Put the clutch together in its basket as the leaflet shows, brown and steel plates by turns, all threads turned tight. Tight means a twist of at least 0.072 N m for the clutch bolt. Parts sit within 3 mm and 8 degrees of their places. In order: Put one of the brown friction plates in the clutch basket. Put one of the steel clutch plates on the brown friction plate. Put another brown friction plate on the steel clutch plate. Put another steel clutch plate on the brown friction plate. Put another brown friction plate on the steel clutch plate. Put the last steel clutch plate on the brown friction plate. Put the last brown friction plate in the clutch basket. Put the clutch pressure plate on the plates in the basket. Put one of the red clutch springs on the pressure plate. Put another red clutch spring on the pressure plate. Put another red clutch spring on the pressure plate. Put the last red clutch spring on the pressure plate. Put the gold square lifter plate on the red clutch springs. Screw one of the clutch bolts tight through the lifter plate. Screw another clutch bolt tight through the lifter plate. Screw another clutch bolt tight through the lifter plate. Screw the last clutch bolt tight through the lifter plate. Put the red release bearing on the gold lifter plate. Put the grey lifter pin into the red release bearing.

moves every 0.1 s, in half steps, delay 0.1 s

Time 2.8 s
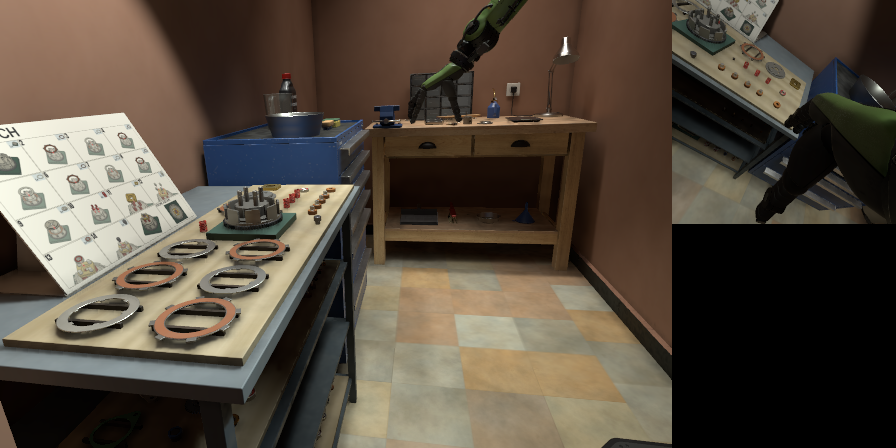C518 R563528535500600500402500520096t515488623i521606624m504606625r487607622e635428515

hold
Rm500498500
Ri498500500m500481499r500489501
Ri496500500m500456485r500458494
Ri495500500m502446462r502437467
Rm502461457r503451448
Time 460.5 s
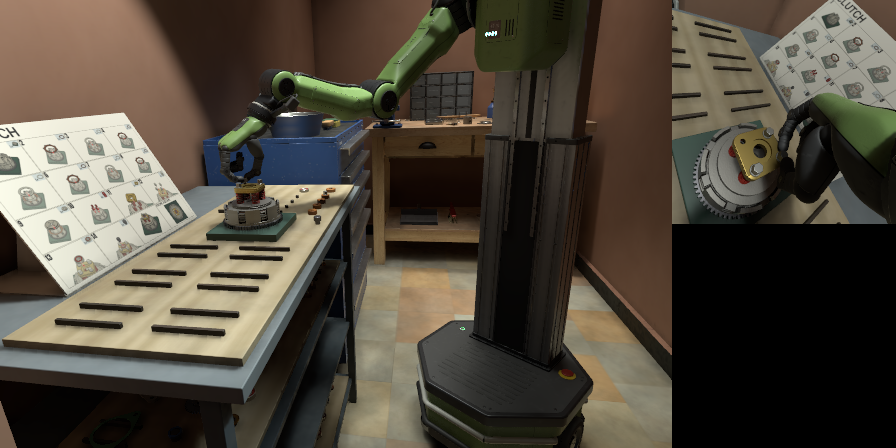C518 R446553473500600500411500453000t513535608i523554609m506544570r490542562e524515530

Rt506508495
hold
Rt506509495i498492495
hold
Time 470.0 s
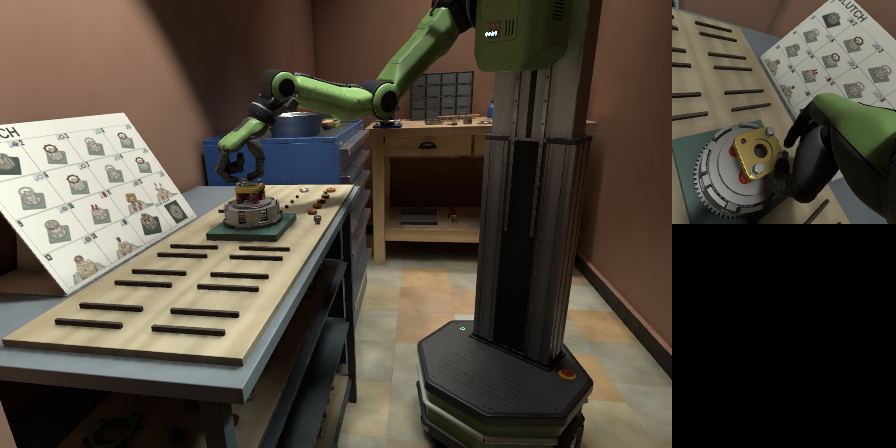C518 R446553473500600500412500453007t518531606i518563608m507543572r490540563e524515530

Rm500500502r500500502
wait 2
Rt500505500i501495500
hold
Rt500499500i501494500
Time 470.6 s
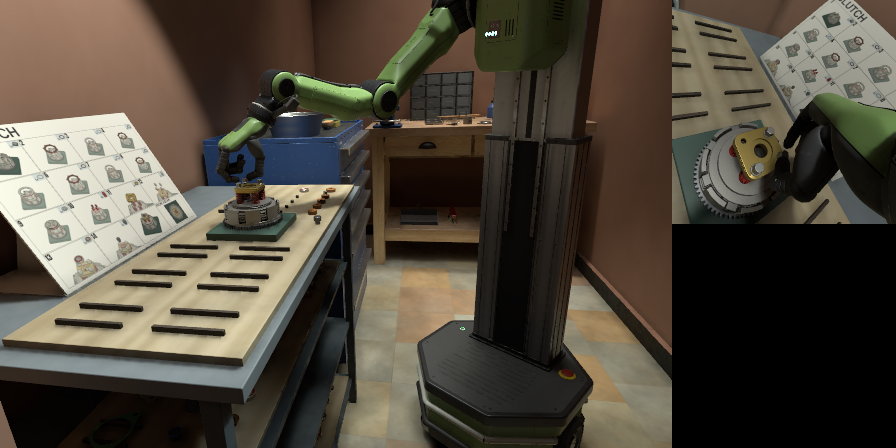C518 R446553473500600500412500453004t518533607i518560608m507543574r490540566e524515530

Ri501494500
Ri501495500
Ri500497499
Rt500503499i500498498m500500499r500500499
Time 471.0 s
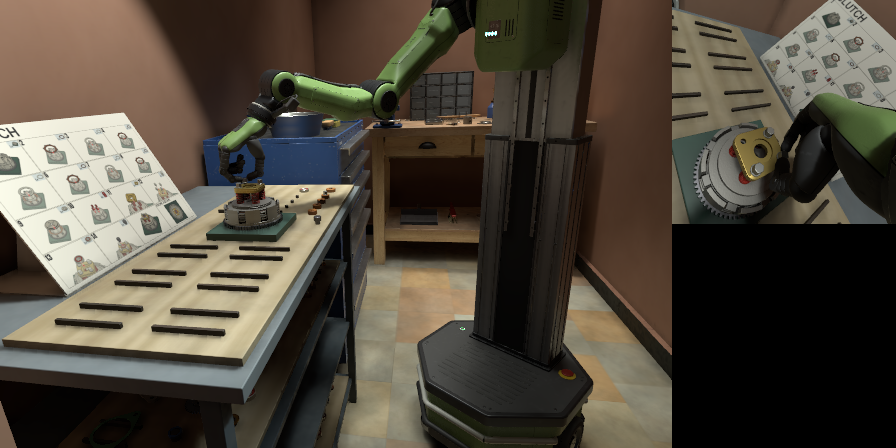C518 R446553473500600500412500453003t518531606i519554609m507543574r490540566e524515530

Rt500506498i500496497m500500497r500500497
R500500500t500507497i501494496
Rm500500497r500500497
Rt500507497i501492496m500500497r500500497
Rm500500497
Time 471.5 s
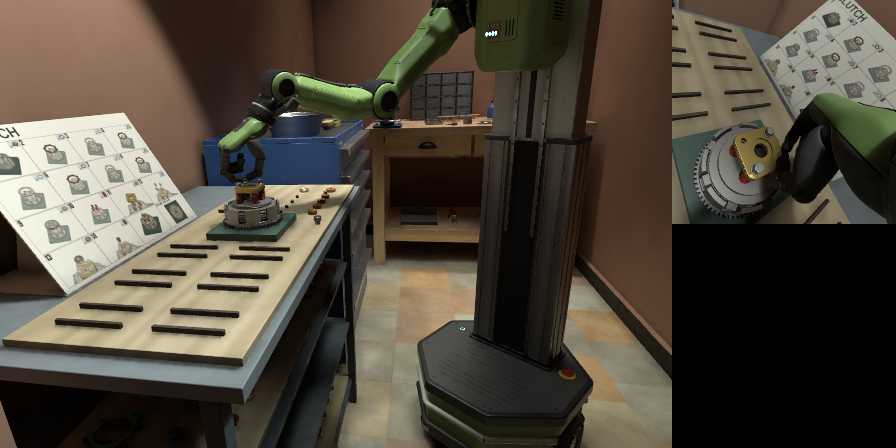C518 R446553473500600500412500453000t518534606i519554608m507543571r490540563e524515530

Rm500500497r500500497
hold
Rm500500497r500501497
hold
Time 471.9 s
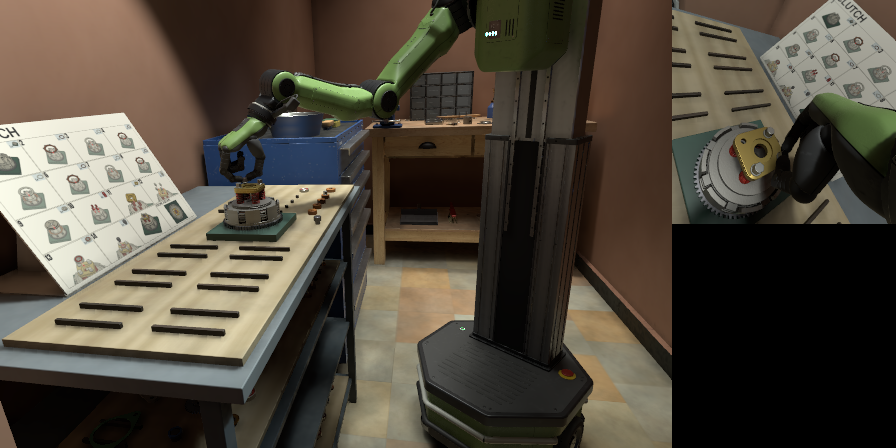C518 R446553473500600500412500453000t518534607i519554608m507543568r490540559e524515530

Rm500500497r500501498
hold
hold
Rm500501499r500502499
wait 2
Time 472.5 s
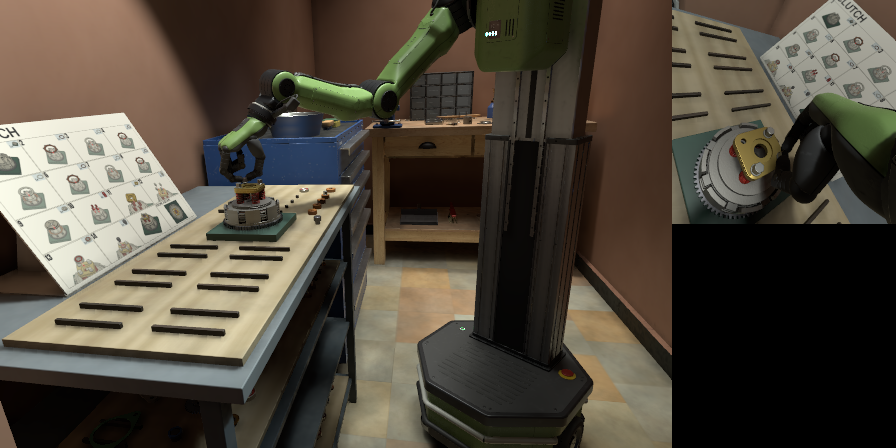C518 R446553473500600500412500453000t518534607i519554608m507544564r490543556e524515530

hold
Rt501504498i501497498m500500501r500499501
Rt500498500i500504500m500500502r500499502
Rt499498500i501505500m500500503r500499503
Rt496499500i504503500m500500503
Rt493500500i507500500r500500502
Rt491502500i507497500m500500502
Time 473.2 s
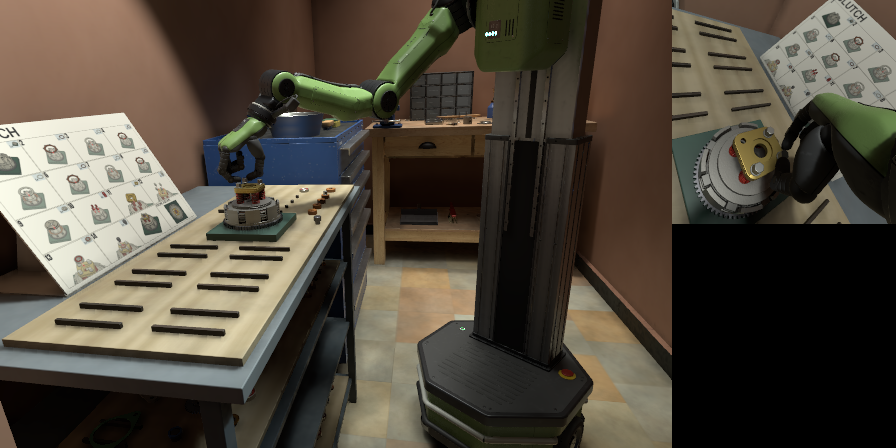C518 R446553473500600500412500453005t517532607i520558608m507544566r490542559e524515530

Rt494503500i504496500r500500501
Rt499505499i499494499m500500502r500500501
Rt505508498i496492497
Rt507509497i495491496r500500501
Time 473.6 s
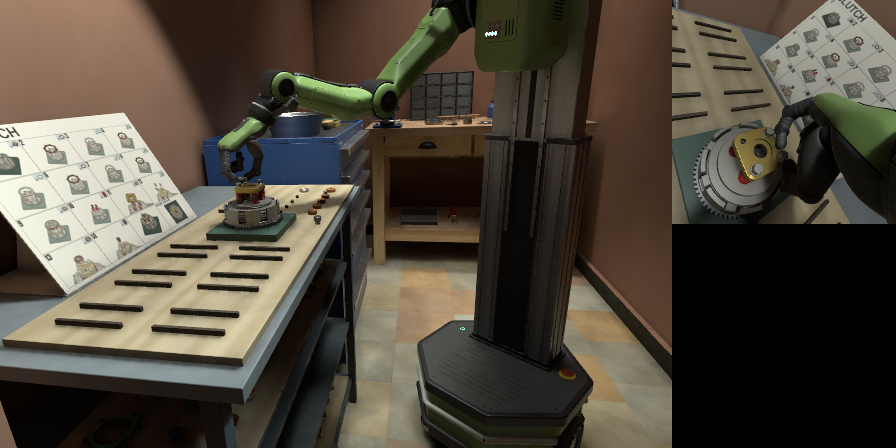C518 R446553473500600500411500453000t509536606i526553608m507544569r490542560e524515530

Rt507506498
hold
Rt507506497m500500501
Rt507506496i495493495r500500501
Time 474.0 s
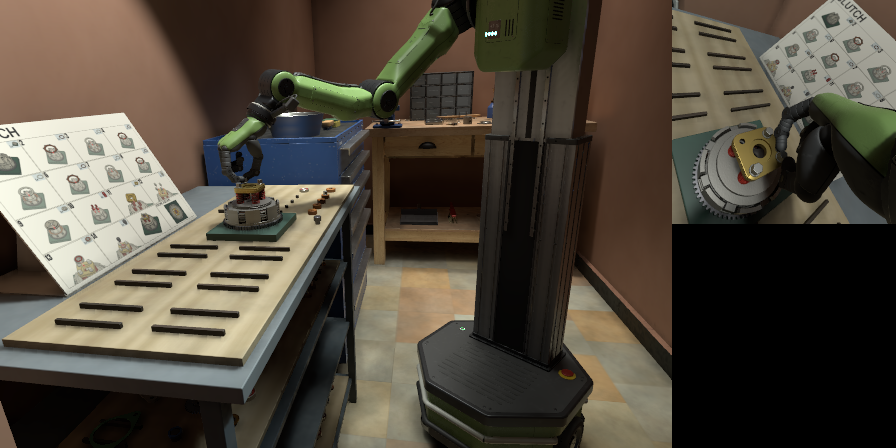C518 R446553473500600500411500453000t511536607i526552608m507544569r490542561e524515530

Rt508507496
Ri496493495
Rt507509495i500493495
Ri501493496
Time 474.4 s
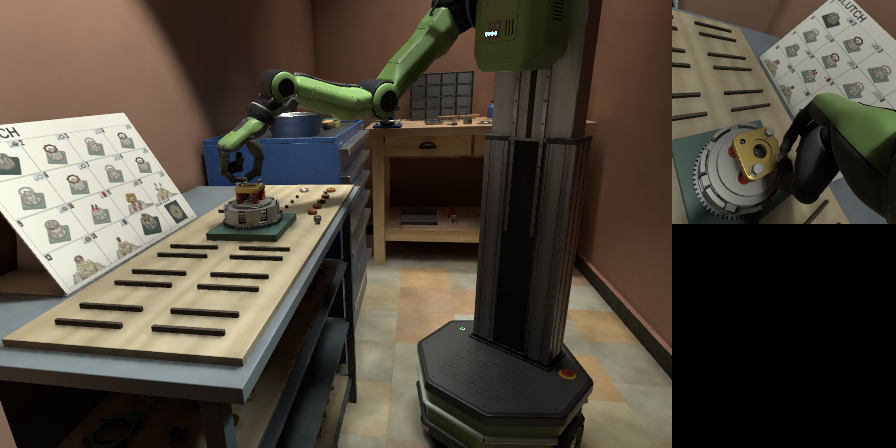C518 R446553473500600500411500453000t515534608i519554609m507544570r490542562e524515530

hold
Rt502500499i500501500
Rt502499499i500504500
Rt501498499i499505500
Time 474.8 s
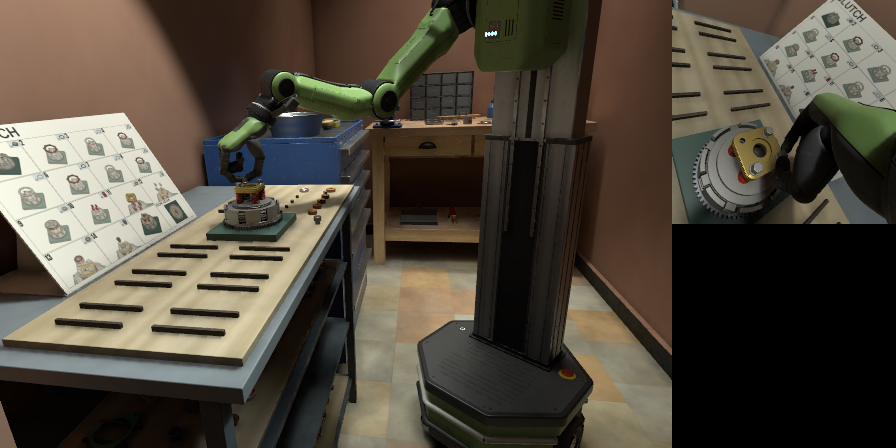C518 R446553473500600500411500453001t518533607i519554609m507544570r490542562e524515530

Rt498499499i502503499
Rt494500500i506500500
Rt491501500i508498500
Rt492502500i506497500
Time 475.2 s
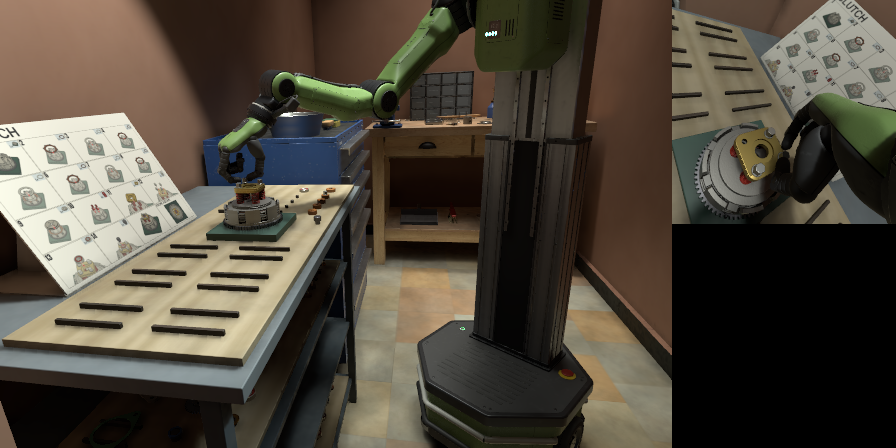C518 R446553472500600500412500453005t516532606i521558608m507544570r490542562e524515530

Rt497504499i502496499
Rt502507499i497493498
Rt506509498i495490497
Rt507507498i495492497
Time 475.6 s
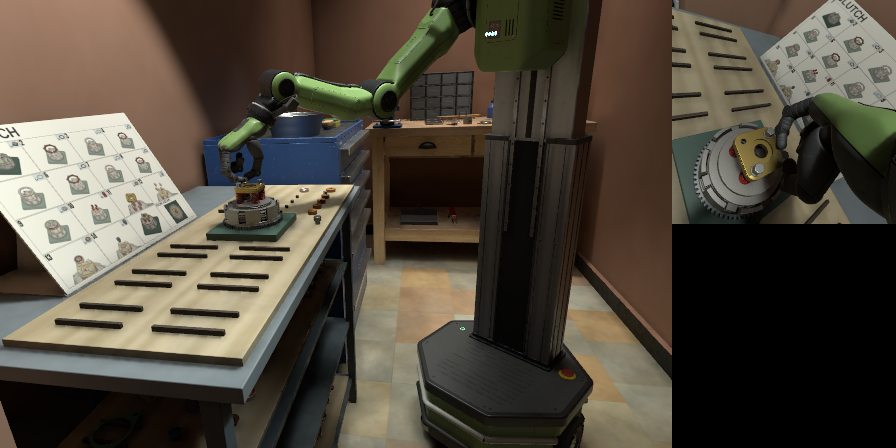C518 R446553473500600500412500453000t509535606i526553608m507544570r490542562e524515530

hold
Rt507507497
Ri499493495
Rt507508495i499493495
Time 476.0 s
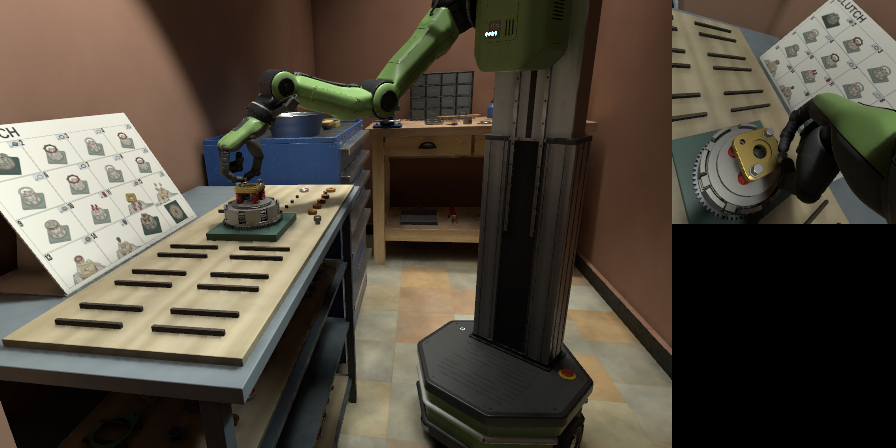C518 R446553473500600500411500453000t512535608i522553609m507544570r490542562e524515530

Rt507508495
hold
Rt506509495
hold
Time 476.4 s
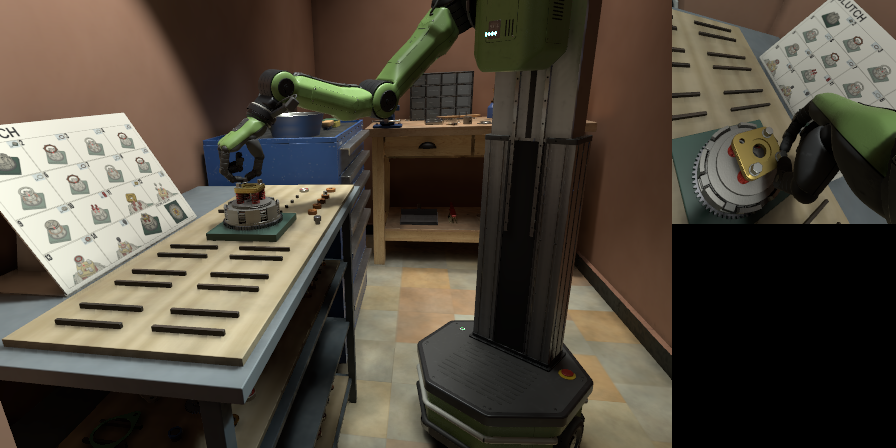C518 R446553473500600500411500454000t516534607i520554609m507544570r490542562e524515530

Rt502500499i499500499
Rt502499499i499503499
Rt502498499i499505499
Rt500498500i500504500
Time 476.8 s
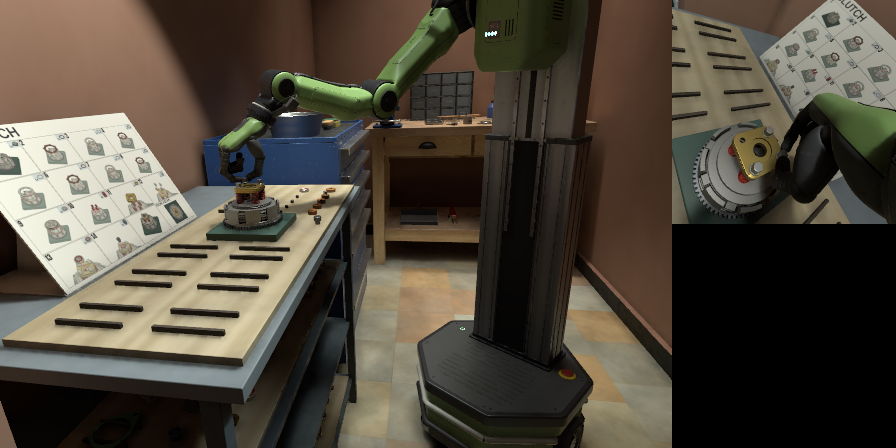C518 R446553473500600500411500453002t518533607i519555608m507544570r490542562e524515530

Rt496500500i504502501
R498500501t492501500i507498500
Rt490502500i507497500
Rt494503500i504496500
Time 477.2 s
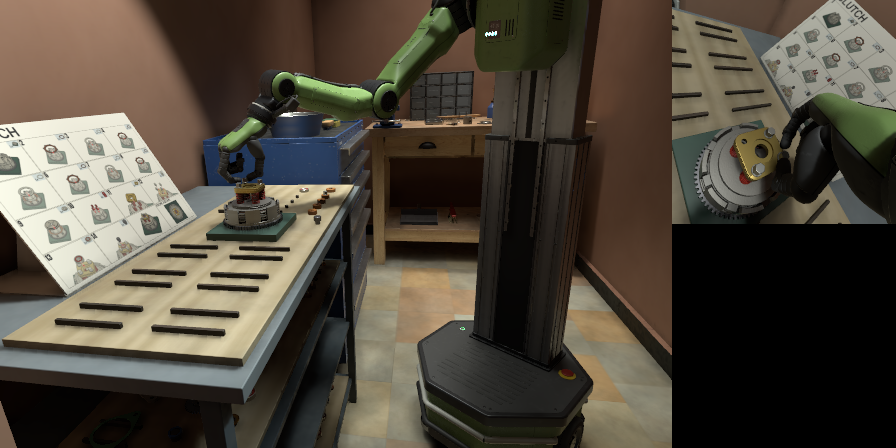C518 R446553473500600500412500453005t514532607i523558609m507544570r490542562e524515530

Rt500505499i499494499
Rt505509498i495491497
Rt507510497i495490496
Rt507507497i496492496
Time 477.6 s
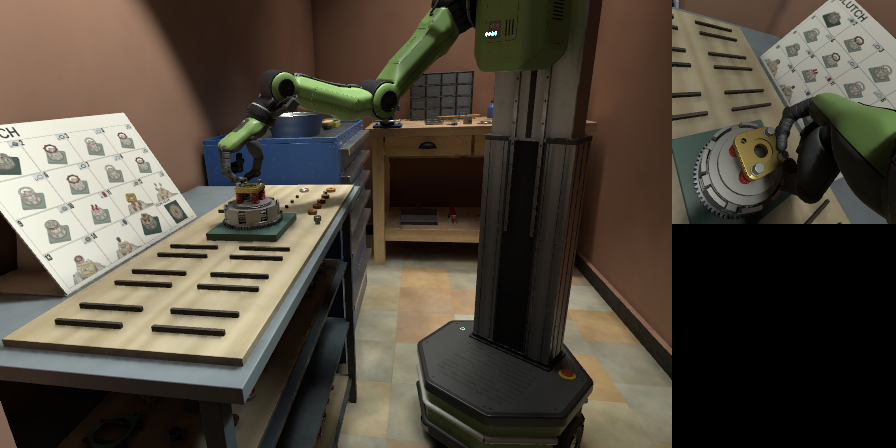C518 R446553473500600500412500453000t509535607i525553608m507544570r490542562e524515530

Rt507507497i495493495
Rt508507496
hold
Rt508509495
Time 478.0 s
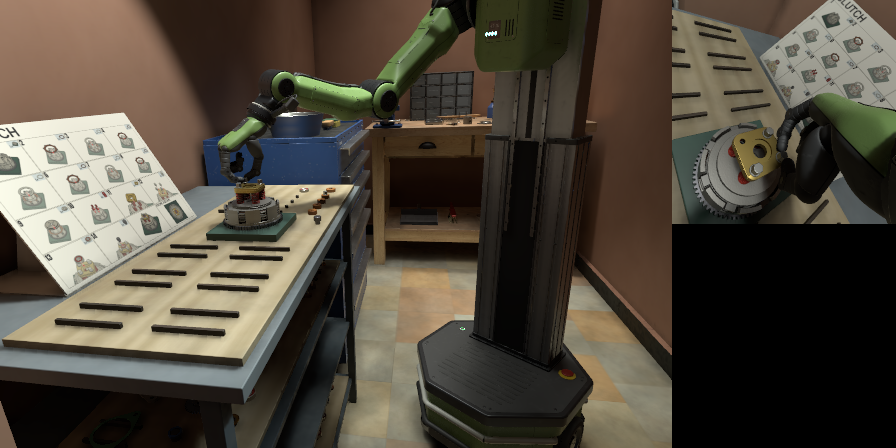C518 R446553473500600500411500453000t511534608i523553609m507544570r490542562e524515530

hold
Rt507510495i498492495
hold
hold
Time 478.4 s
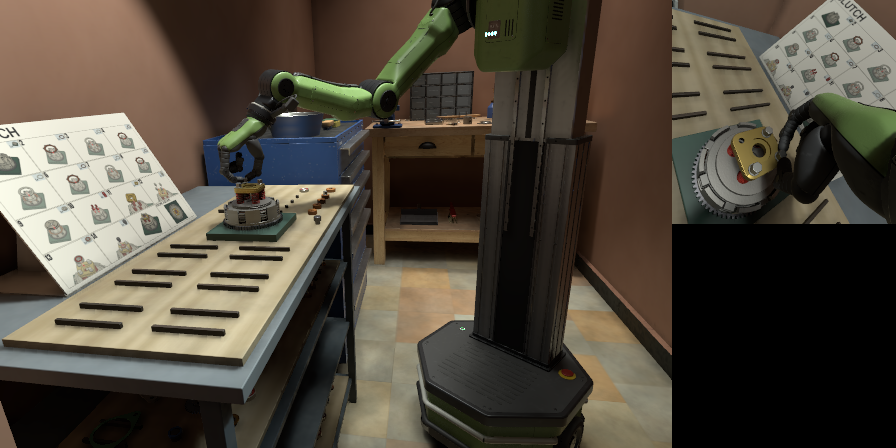C518 R446553473500600500411500454001t516533608i522553609m507544570r490542562e524515530

Rt502500498i497502499
Rt503499498i498505499
Rt502498498
Rt498499499i502503500
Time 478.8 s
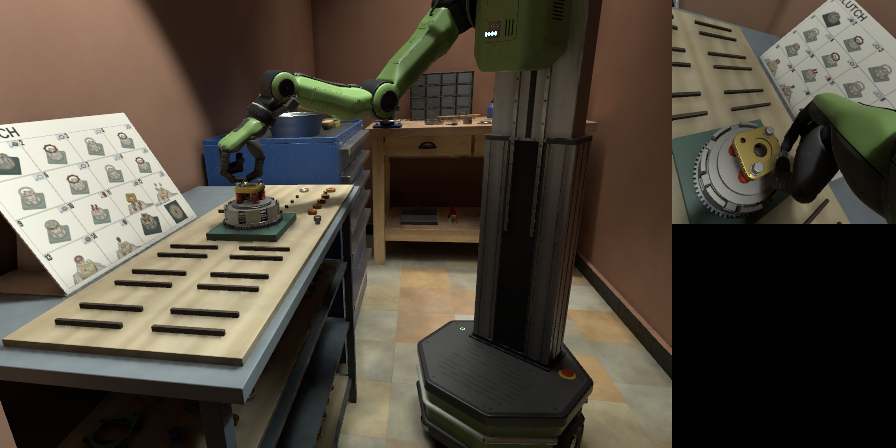C518 R446553473500600500412500453003t518532607i519556608m507544570r490542562e524515530

Rt493501500i506500500
Rt490502500i508497500
Rt493503500
Rt498504500i501495499
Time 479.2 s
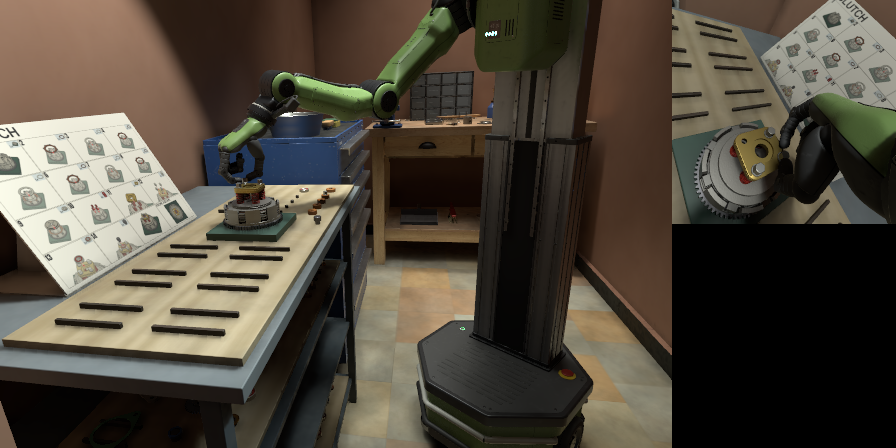C518 R446553473500600500412500453004t512532606i525558608m507544570r490542562e524515530

Rt504507499i497492498
Rt506509497i494490496
Rt507507498
hold
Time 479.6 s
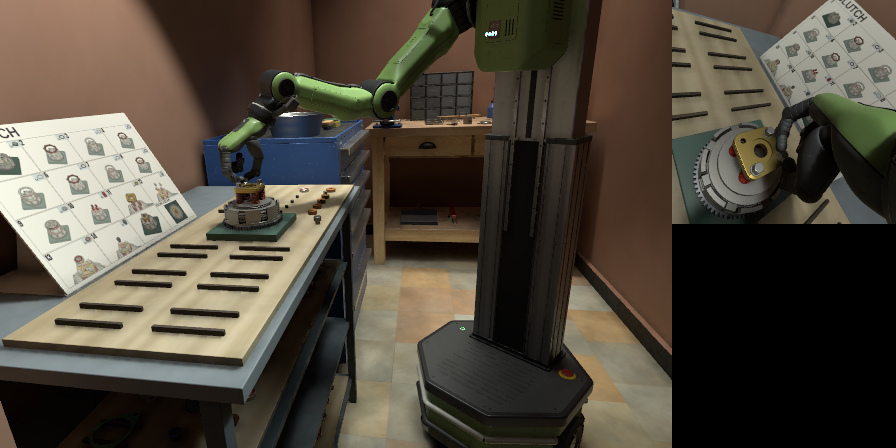C518 R446553473500600500411500453000t510536607i524553609m507544570r490542562e524515530

Rt507507497i498494496
Rt507507496
Rt507507496
Rt507508496
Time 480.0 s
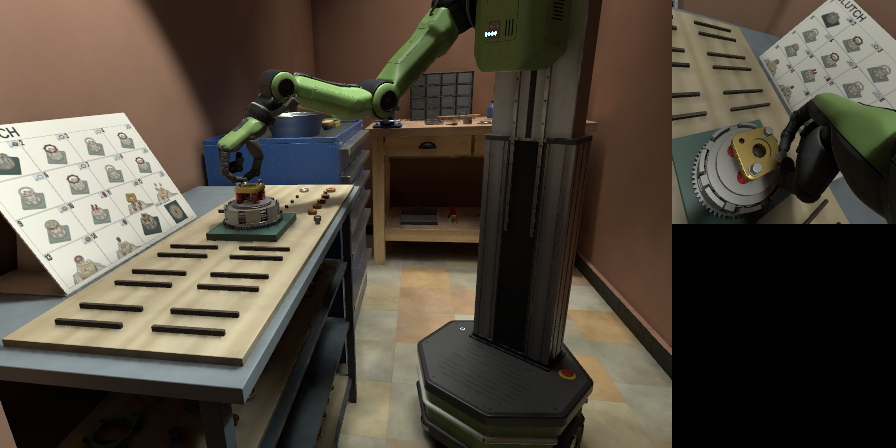C518 R446553473500600500411500454000t512535608i521553609m507544570r490542562e524515530

Rt507508495
Rt508508495
Ri499493495
Rt505499500i498501500
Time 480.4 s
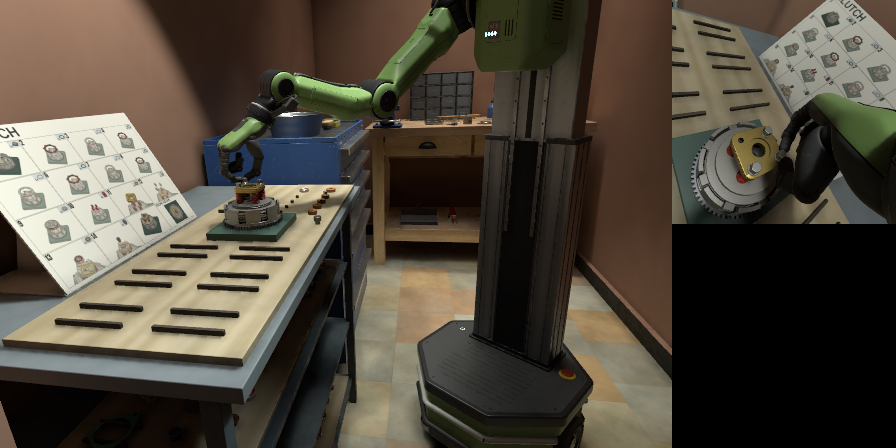C518 R446553473500600500411500454000t514534607i521553609m507544570r490542562e524515530

Rt504499499i498504500
Rt503498499i499505500
Rt500498499i501504500
Rt496500500i505501500
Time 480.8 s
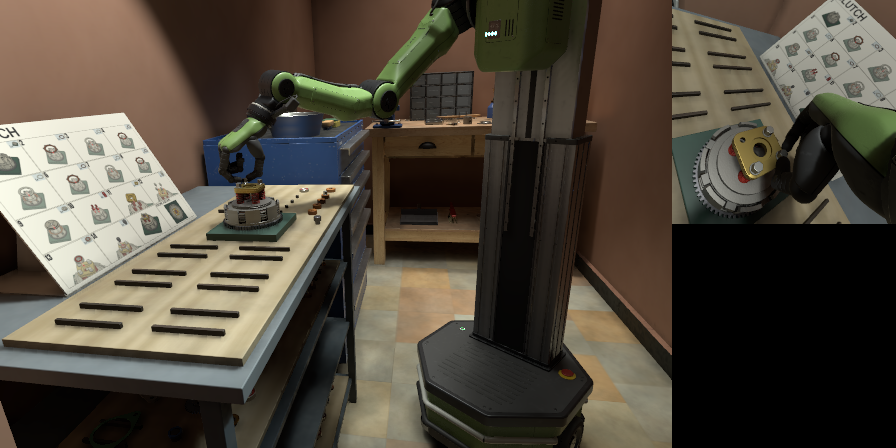C518 R446553473500600500412500453003t518532607i518557609m507544570r490542562e524515530

Rt492501500i508498500
Rt491502500i507497500
Rt495503499i503496499
Rt501506499i498493498
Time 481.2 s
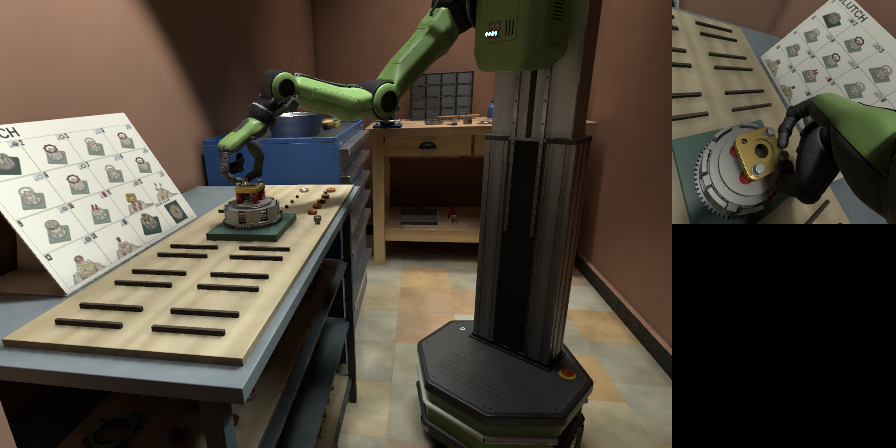C518 R446553473500600500412500453003t510532607i526557609m507544570r490542562e524515530

Rt506509497i495491496
Rt507510497i495491496
Rt507507498i496494497
hold
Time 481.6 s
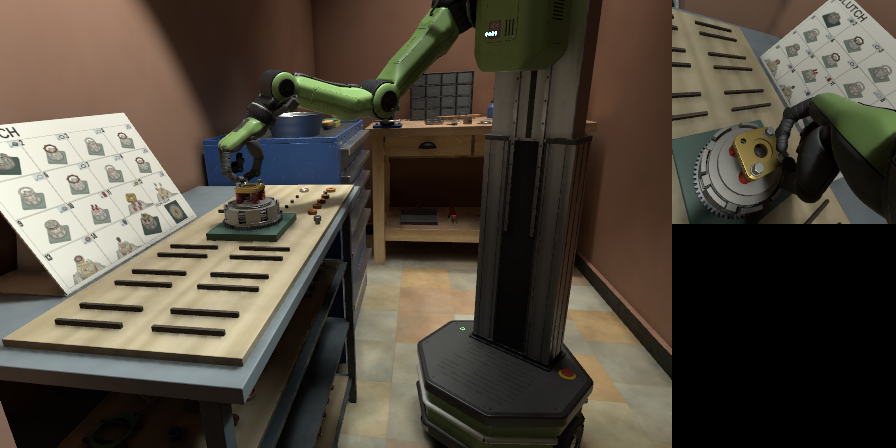C518 R446553473500600500412500453000t510536607i525552608m507544570r490542562e524515530

Rt507507496
hold
Rt507508495
Ri498493495
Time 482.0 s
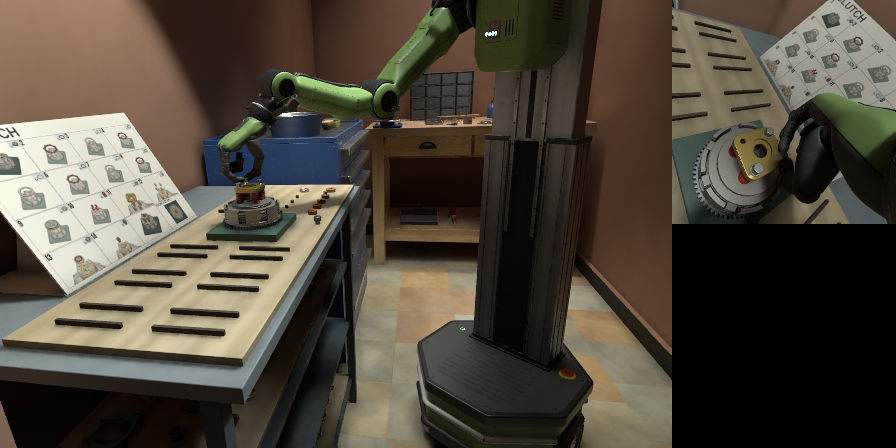C518 R446553473500600500411500453000t513534608i522553609m507544570r490542562e524515530

Rt506509495
Rt505509495
hold
Rt501500499i500502500
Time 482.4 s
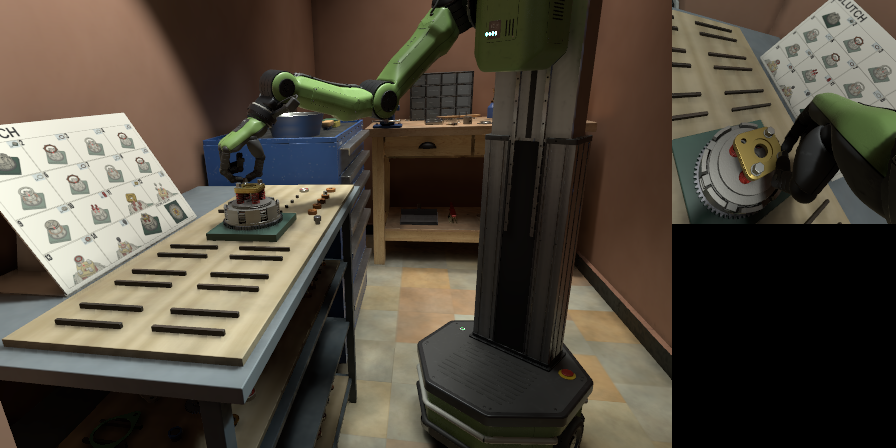C518 R446553473500600500412500453000t518534607i519554609m507544570r490542562e524515530

Rt501498499i499505500
Rt500498499i500505500
Rt496499500i503502500
Rt492501500i507499500
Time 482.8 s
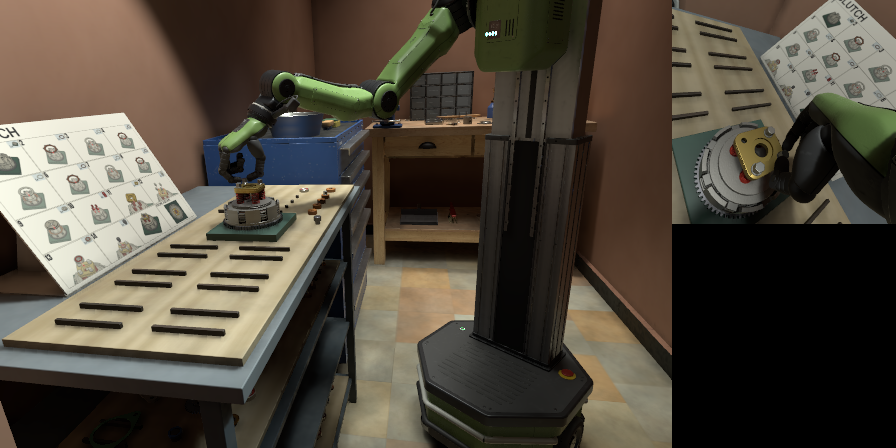C518 R446553473500600500412500453004t519532606i518558609m507544570r490542562e525515530

Rt491502500i508497500
Rt494503500i505496500
Rt499505499i500495498
Rt504508498i496492497
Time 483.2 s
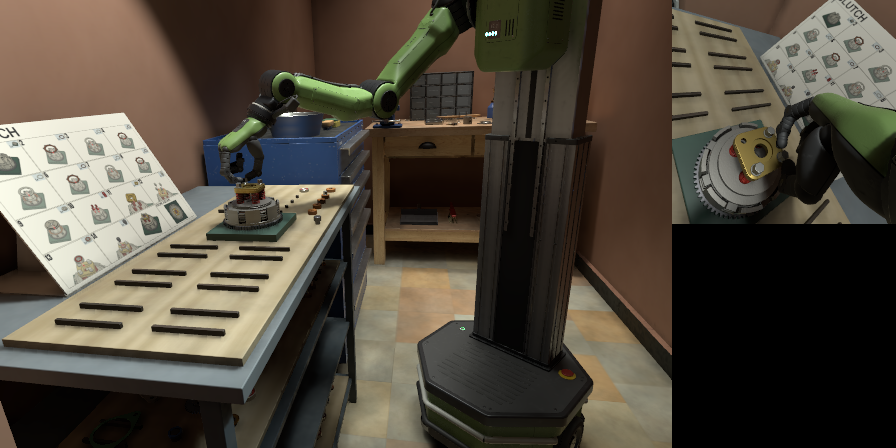C518 R446553473500600500412500453002t509533607i527556609m507544570r490542562e524515530

Rt506509497i494491496
Rt507506498i496493497
hold
Rt507507497i499493496
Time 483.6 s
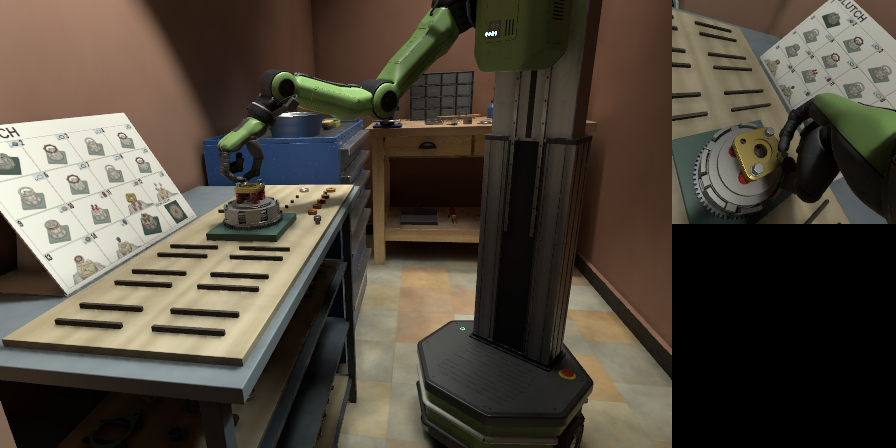C518 R446553473500600500412500453000t511536607i522553609m507544570r490542562e524515530

Rt507507496i497493495
Ri496493495
Rt507508496
Rt507508495
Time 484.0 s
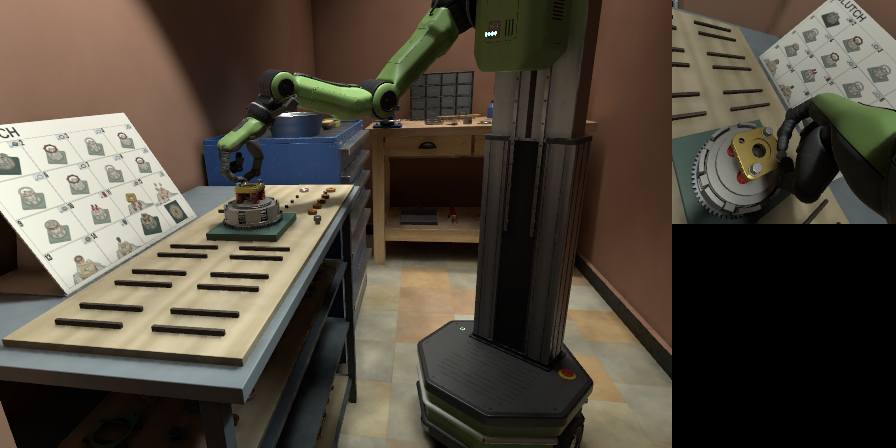C518 R446553473500600500411500454000t513535607i523553609m507544570r490542562e524515530

Rt506509495
hold
Rt502500499i499501499
Rt502499499i499504500
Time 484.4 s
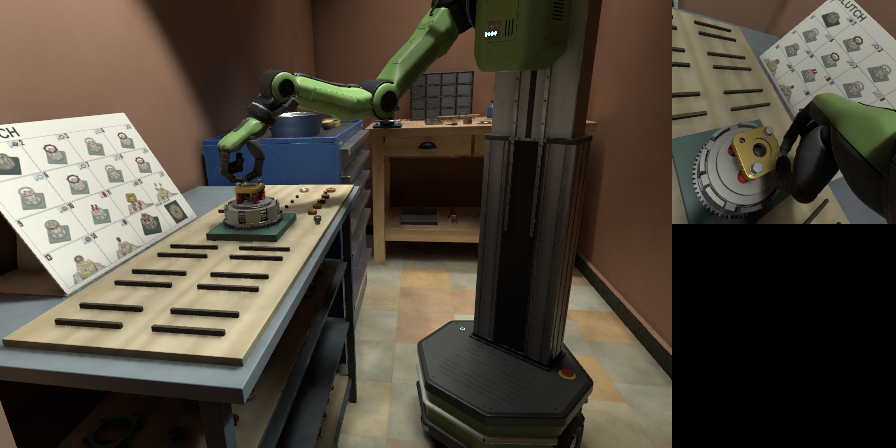C518 R446553473500600500411500454000t517534607i520554609m507544570r490542562e524515530

Rt502498499i499505500
Rt498499499i501503500
Rt494500500i506500500
Rt491501500i508498500
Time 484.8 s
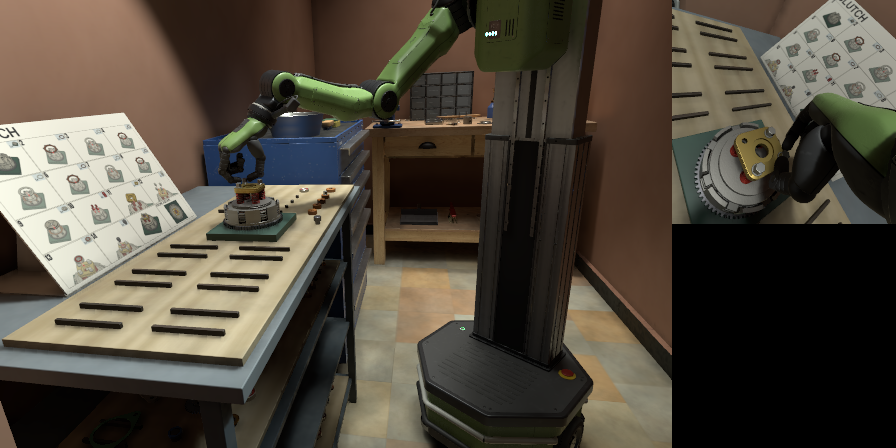C518 R446553473500600500412500453005t518532606i519558609m507544570r490542562e525515530

Rt492502500i507497500
R500500500t496503500i502496499
Rt502507499i497493498
Rt506509497i494490496
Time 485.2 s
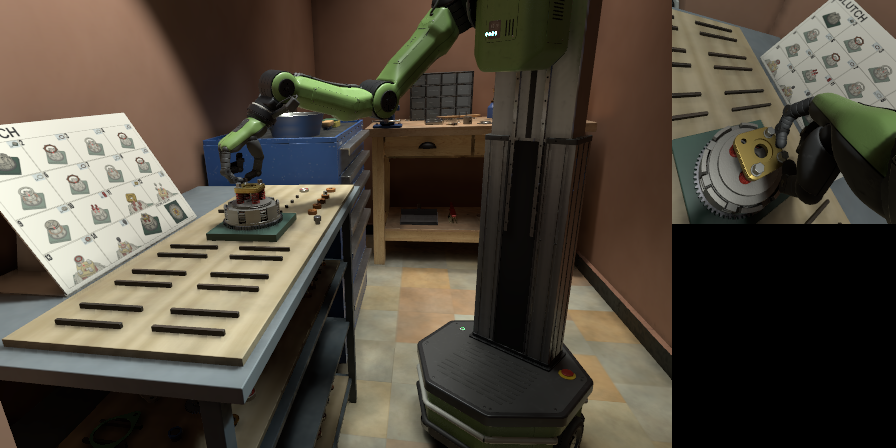C518 R446553473500600500412500453001t509533607i527555608m507544570r490542562e524515530

Rt507507498
hold
Rt507507497
Rt507507496
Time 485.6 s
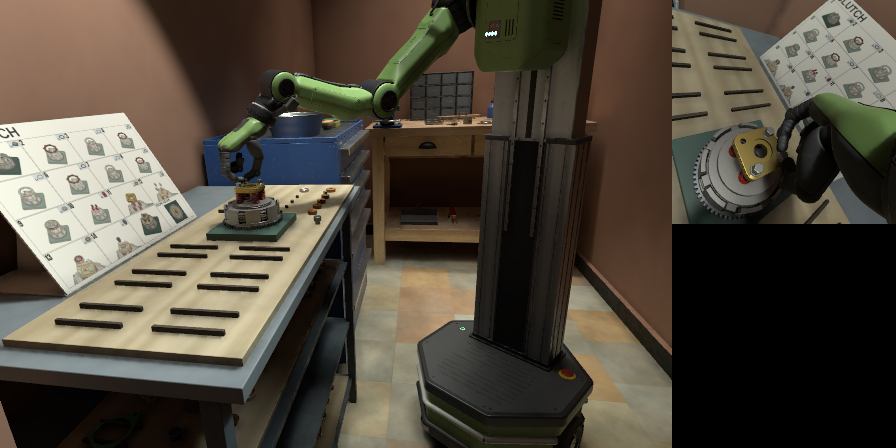C518 R446553473500600500412500453000t511535607i524553609m507544570r490542562e524515530

hold
Rt508508496
Rt507508495i496493495
Rt507509495
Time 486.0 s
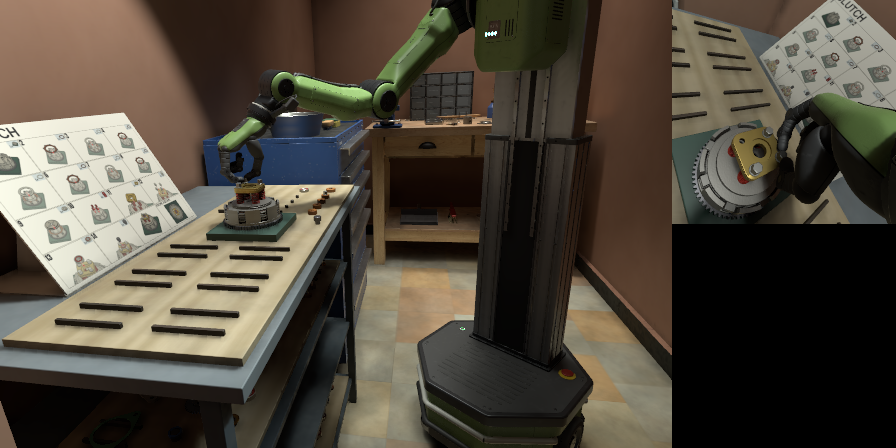C518 R446553473500600500411500454000t513534608i524553609m507544570r490542562e524515530

Rt506509495
Rt502500499i500500499
Rt502499499i500503500
Rt502498499i500505500
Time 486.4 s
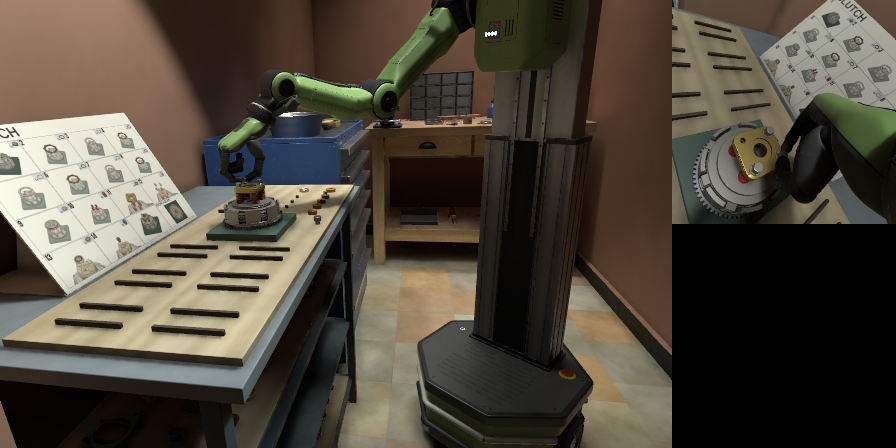C518 R446553473500600500411500453001t518533607i519554609m507544570r490542562e524515530

Rt500499499
Rt495500500i504501500
Rt491501500i507498500
Rt491502500i508497500
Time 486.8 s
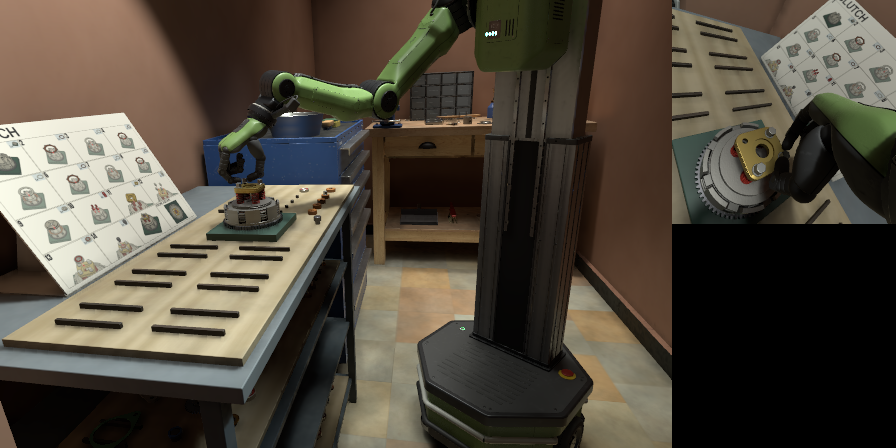C518 R446553472500600500412500453005t517532606i520559609m507544570r490542562e525515530

Rt495503500i504496500
Rt500505499i499494498
Rt505508498i495491496
Rt507509497i495491496
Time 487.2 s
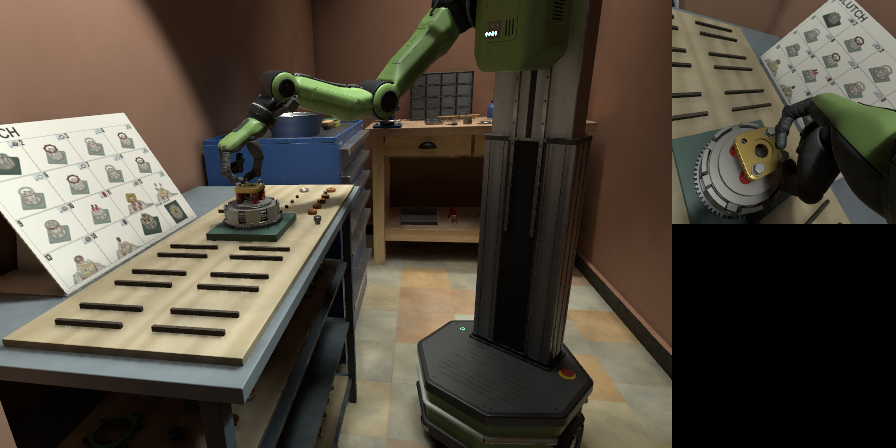C518 R446553473500600500412500453000t509535607i526554608m507544570r490542562e524515530

Rt507507498
Rt507507497
Ri495493495
Rt507507496
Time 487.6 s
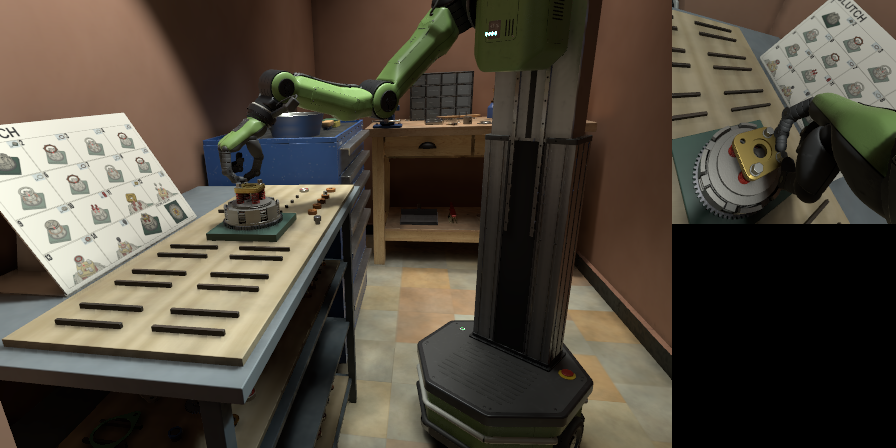C518 R446553473500600500411500453000t511535608i526552609m507544570r490542562e524515530

Rt507508495
Rt506509495i499493495
Rt505509495
Rt504510495
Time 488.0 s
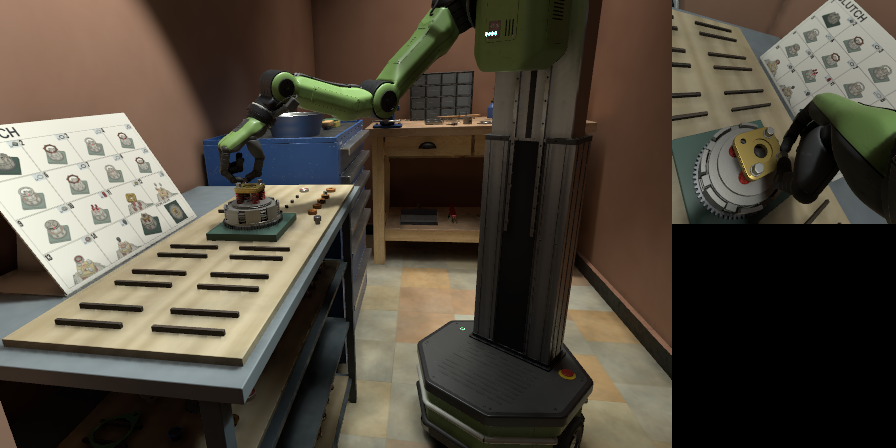C518 R446553473500600500412500453000t516533608i519554609m507544570r490542562e524515530

Rt504510495
Rt502500499i500502500
Rt502498499i500505500
Rt501498499
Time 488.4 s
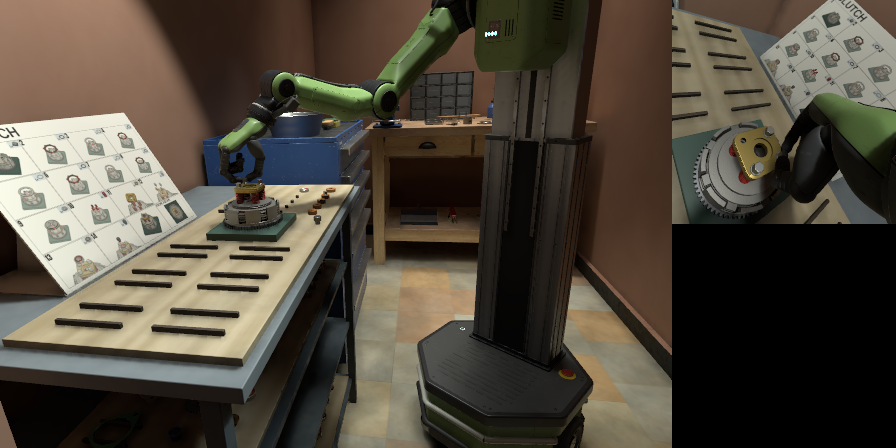C518 R446553473500600500411500453001t518533607i519554609m507544570r490542562e525515530

Rt497499500i503503500
Rt493500500i506499500
Rt490502500i508497499
Rt492503500i505496500
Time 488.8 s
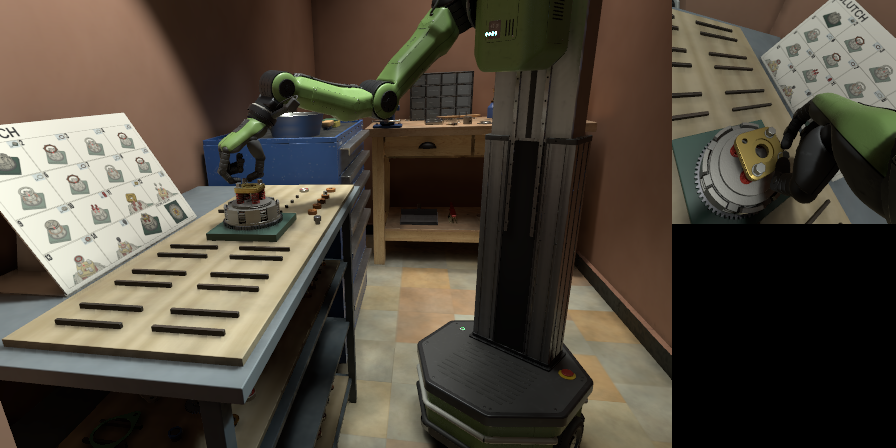C518 R446553473500600500412500453005t516532607i522559609m507544570r490542562e525515530

Rt498504499i501495499
Rt504507498i497492497
Rt506509497i494491496
R500500500t507507499
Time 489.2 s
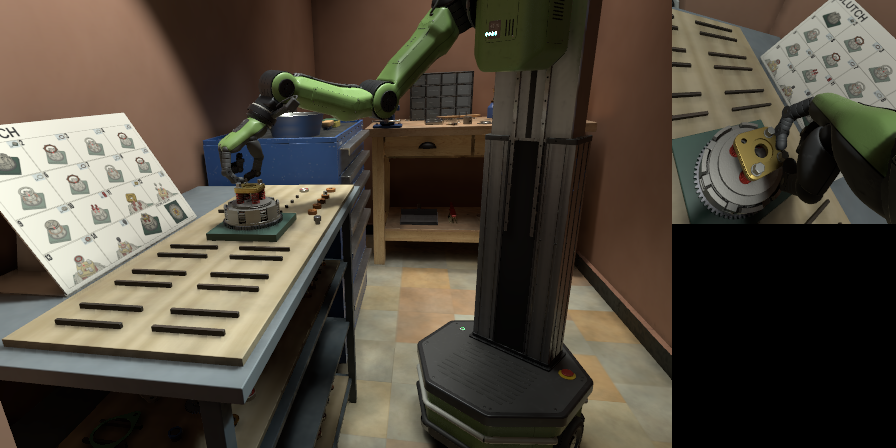C518 R446553473500600500412500453000t510535606i526552608m507544570r490542562e524515530

Rt507507498
Rt507507497i499493496
hold
Rt506508495
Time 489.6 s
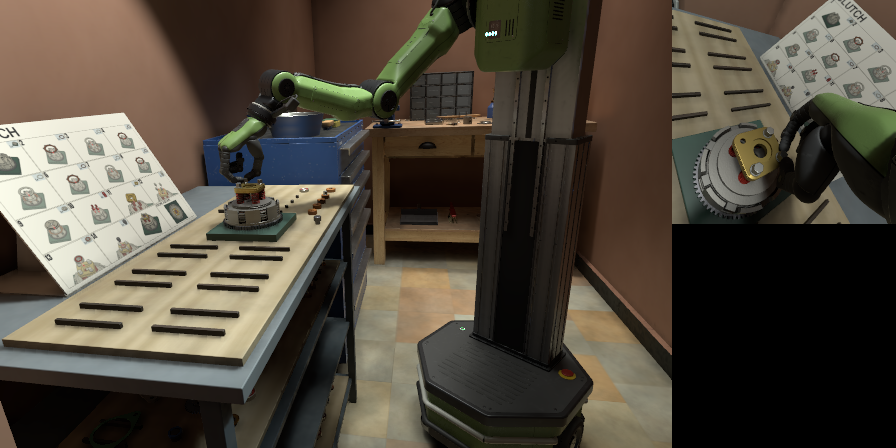C518 R446553473500600500411500453000t513535608i522554609m507544570r490542562e524515530

Rt506508495i498492495
hold
Rt506509495
hold
